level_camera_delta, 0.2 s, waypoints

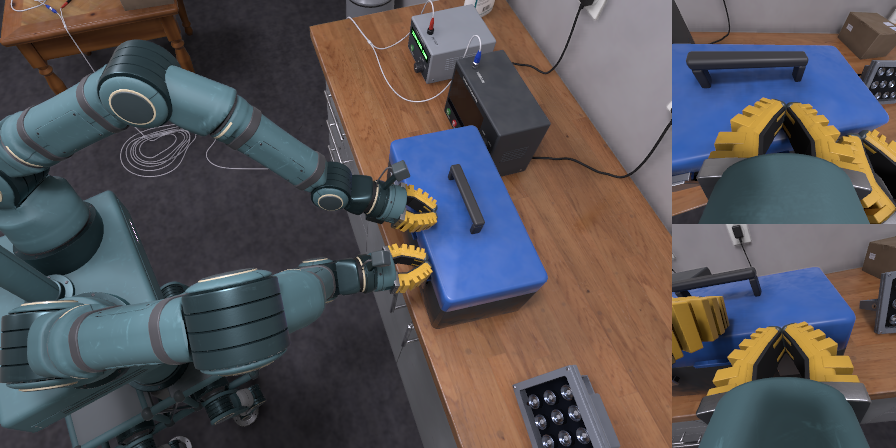R 135 790 351, 96 17 22, 22 0 -97, 0. L 152 764 442, 92 38 -8, -9 0 -100, 0. Camera 955, -2 87 48, 100 3 0

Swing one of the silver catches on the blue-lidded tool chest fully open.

R509503503501501499500 L508515498500500500500
